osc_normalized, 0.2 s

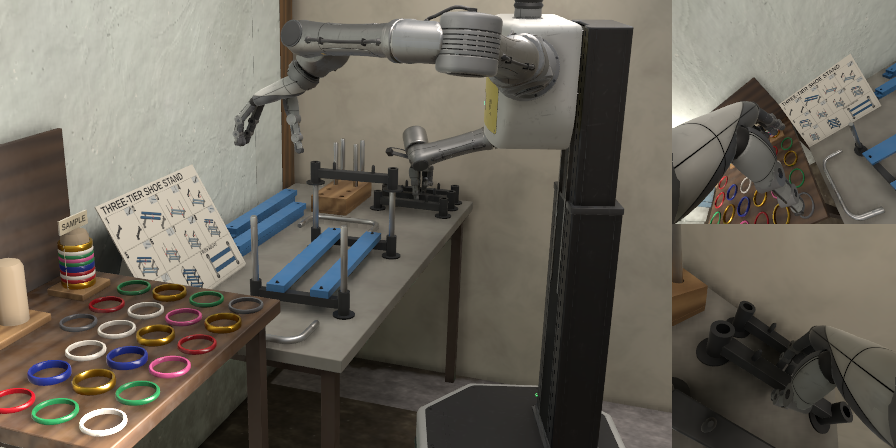R 262 -711 37, 0 -1 -100, -30 -96 0, 29, tips 15 28 134, 26 73 136, 7 72 136, -11 44 71. L 595 320 434, 7 -2 -100, -97 25 -7, 104, tips 9 10 133, 25 -112 135, 6 -113 135, -11 -113 131. Base. Camera 356 2009 809, 6 -95 -31, -100 -7 0

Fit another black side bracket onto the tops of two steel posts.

[0.000, 0.000, 0.000, 0.000, 0.000, 0.000, 0.61, 0.002, 0.013, 0.000, 0.000, -0.022, 0.000, 0.000, -0.022, 0.000, 0.000, 0.000, 0.000, 0.000, 0.000, 0.000, 0.000, 0.000, 0.000, -1.00, 0.000, 0.000, 0.000, 0.000, 0.000, 0.000, 0.000, 0.000, 0.000, 0.000, 0.000, 0.000, 0.000, 0.000, 0.000]
